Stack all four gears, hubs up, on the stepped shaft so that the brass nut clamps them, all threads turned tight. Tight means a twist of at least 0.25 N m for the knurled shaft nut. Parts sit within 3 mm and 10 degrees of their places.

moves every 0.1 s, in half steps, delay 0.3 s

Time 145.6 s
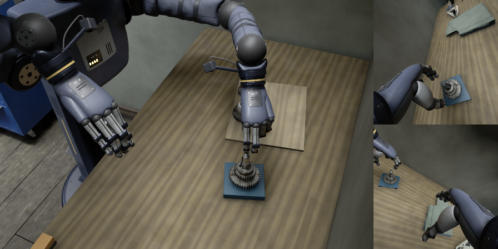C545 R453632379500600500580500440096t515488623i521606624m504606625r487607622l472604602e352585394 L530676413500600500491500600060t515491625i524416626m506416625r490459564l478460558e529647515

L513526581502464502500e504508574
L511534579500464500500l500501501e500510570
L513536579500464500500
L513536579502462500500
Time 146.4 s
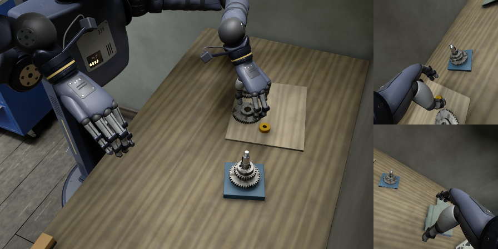C545 R453632379500600500580500440096t515488623i521606624m504606625r487607622l472604602e352586395 L535685448500600500441501581060t515491625i524416626m506416625r490459566l479461560e532651547

L512542571502464500500
L509548555500468500500
L505550538500472500500
L502544520502478500500
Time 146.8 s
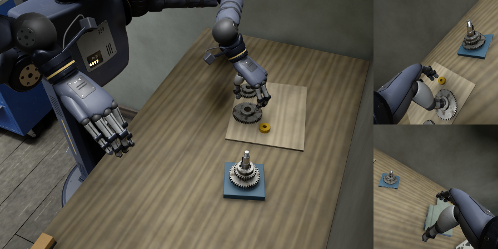C545 R453632379500600500580500440096t515488623i521606624m504606625r487607622l472604602e352586395 L538693465500600500421500562060t515491625i524416626m506416625r490459566l479461560e529654560

L500536506502484500500
L500520500e502502494
L500508500500498500500
hold
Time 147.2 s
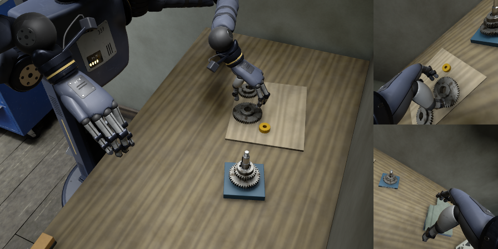C545 R453632379500600500580500440096t515488623i521606624m504606625r487607622l472604602e352586395 L539703474500600500410500544060t515491625i524416626m506416625r490459566l479461560e526657566

hold
L500514498t500496500i500504500m500504500
L500528498t500495500i500505500m500505500
L500528500t500495500i500505500m500505500
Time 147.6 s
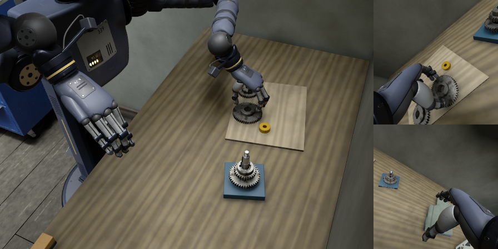C545 R453632379500600500580500440096t515488623i521606624m504606625r487607622l472604602e352586395 L539706474500600500409500541060t515491625i524416626m506416625r490459566l479461560e526657565

L500518502t500496500i500505500m500505500
L500508500t500496500i500505500m500505500
Lt500496500i500505500m500505500
Lt500496500i500506500m500505500
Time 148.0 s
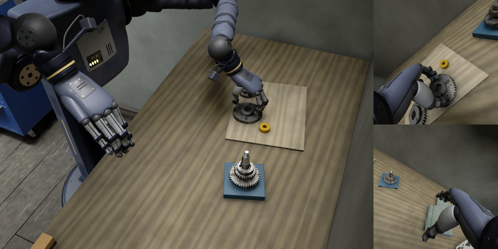C545 R453632379500600500580500440096t515488623i521606624m504606625r487607622l472604602e352586395 L539710474500600500409500541051t515487625i524421626m506421625r490459566l479461560e526659565

Lt500496500i499500500m500499500
Lt500495499i499503499m500502499
Lt501485497i499507498m500507498r500500498l500499498
Lt502477494i499513497m500512496r500500497l501500497
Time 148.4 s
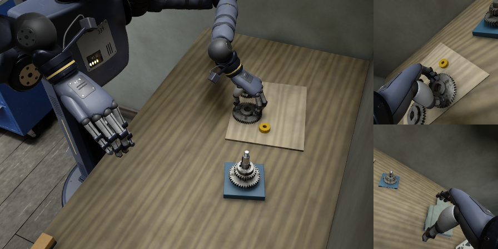C545 R453632379500600500580500440096t515488623i521606624m504606625r487607622l472604602e352586395 L539711474500600500409500541043t515483625i524426626m506426625r490459566l479461560e526660565

Lt502475494i499514497m500512496l501499497
Lt502474494i499515497m500513496r500500497l501499497
L500498500r500500497
L500484500500502500500i498514497r500500497l500500498
L500468500500504500500r500500497l500500498
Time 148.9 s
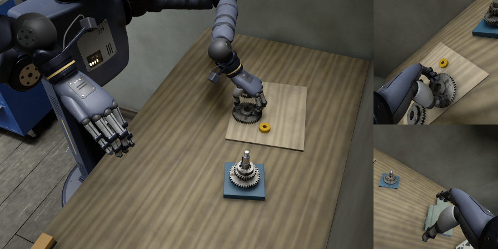C545 R453632379500600500580500440096t515488623i521606624m504606625r487607622l472604602e352586395 L539711474500600500409500541039t515481624i524427625m506427625r490459563l479460557e526660565

L500446496500514498500
L497426492500524498500t502474493r500499497l500499498
L496418480498530500500
L495420466498534500500
